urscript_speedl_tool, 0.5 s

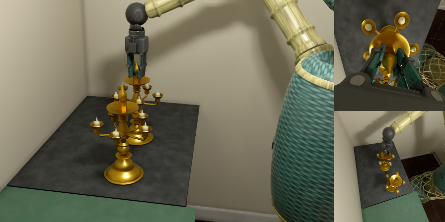R -105 472 1395, 0 100 0, 95 0 -30, 28. Camera 772, 1 42 91, 100 -3 0

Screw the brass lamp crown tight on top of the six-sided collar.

speedl(in_tool([0.000, -0.002, 0.000, -0.01, -0.01, 1.02]), a=5)
rq_move(212)
